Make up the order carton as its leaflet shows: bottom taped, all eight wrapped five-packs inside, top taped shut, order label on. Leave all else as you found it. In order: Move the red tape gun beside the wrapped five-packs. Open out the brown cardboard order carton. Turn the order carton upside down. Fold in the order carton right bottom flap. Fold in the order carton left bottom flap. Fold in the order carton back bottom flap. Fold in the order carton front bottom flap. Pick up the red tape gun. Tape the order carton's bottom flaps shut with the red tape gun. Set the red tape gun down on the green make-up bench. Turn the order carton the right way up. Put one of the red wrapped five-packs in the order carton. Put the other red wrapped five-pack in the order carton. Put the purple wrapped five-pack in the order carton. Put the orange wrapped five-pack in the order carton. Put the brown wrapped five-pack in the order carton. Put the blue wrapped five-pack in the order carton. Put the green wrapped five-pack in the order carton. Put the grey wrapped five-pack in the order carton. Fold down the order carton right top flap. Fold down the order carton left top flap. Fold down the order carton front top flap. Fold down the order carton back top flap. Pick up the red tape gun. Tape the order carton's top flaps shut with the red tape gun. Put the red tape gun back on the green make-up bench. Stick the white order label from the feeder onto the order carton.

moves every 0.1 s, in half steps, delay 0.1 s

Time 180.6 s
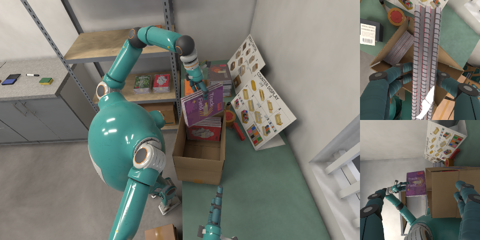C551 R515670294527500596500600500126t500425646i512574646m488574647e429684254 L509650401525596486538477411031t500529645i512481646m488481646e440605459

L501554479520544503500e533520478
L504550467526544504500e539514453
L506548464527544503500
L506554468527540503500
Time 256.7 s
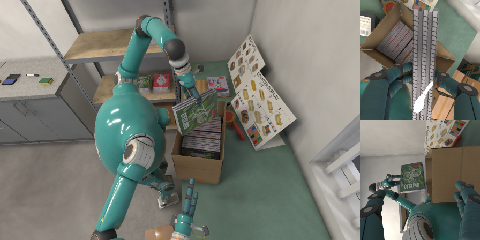C551 R493670301527500596500600500126t500425646i512574646m488574647e410693265 L501640382526596489544478413031t500529645i512480646m488481646e450591456

L499498435498506499500
L500498471e513510476
hold
L501496502
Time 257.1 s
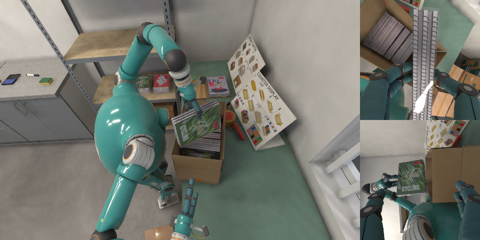C551 R493670301527500596500600500126t500425646i512574646m488574647e410693265 L502641370525596487541478412031t500529645i512480646m488481646e454593443

hold
L498496499498502499500
L499510502496506499500
L500528506494512498500
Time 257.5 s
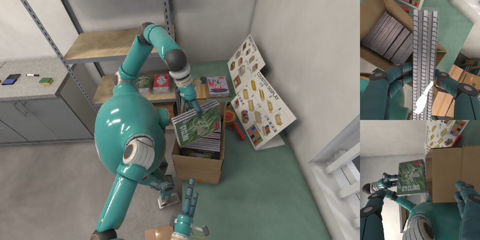C551 R493669301527500596500600500126t500425646i512574646m488574647e410693265 L502641370525596486540477411031t500529645i512480646m488481646e454593444

L504550499492522500500
L506566485494534500500
L505570466499544502500t500477492m500524489
L505564452506550502500
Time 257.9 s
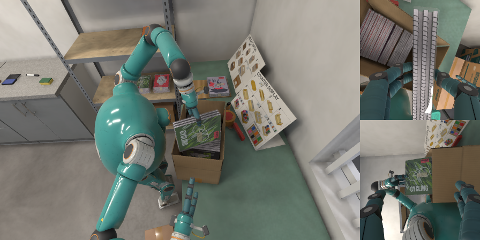C551 R493669301527500596500600500126t500425646i512574646m488574647e410693265 L503654368521595478522474406031t500529645i512480646m488481646e460598449

L506560448510550501500
L504564455510550501500
L503576468502536501500e532544475
L503592482491518502500e531542502
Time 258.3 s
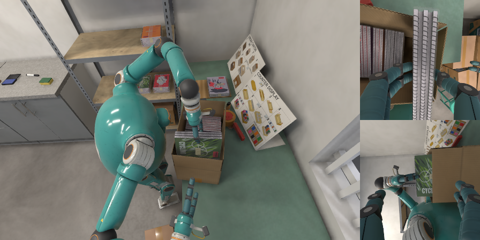C551 R493670301527500596500600500126t500425646i512574646m488574647e410693265 L504669357512597479486480403031t500529645i512480646m488481646e470609440

L503600497485508502500e532544525
L503606505482504504500e535550532
L501604504483502502500
L499596502485502500500
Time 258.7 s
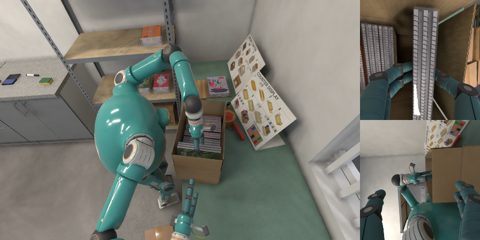C551 R493669301527500596500600500126t500425646i512574646m488574647e410693265 L504695356509594467480469407031t500529645i512480646m488481646e478622444

L497586495491502502500
L496574491
L499556489
L500542492
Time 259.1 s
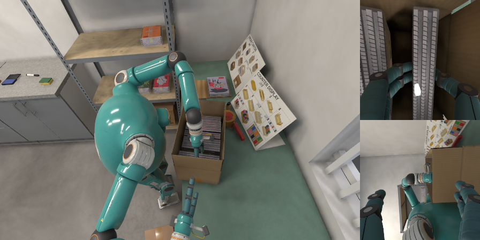C551 R493669301527500596500600500126t500425646i512574646m488574647e410693265 L504712354508593464480466408031t500529645i512480646m488481646e482629443

L499526496
L498512499
L499504502
L499504504
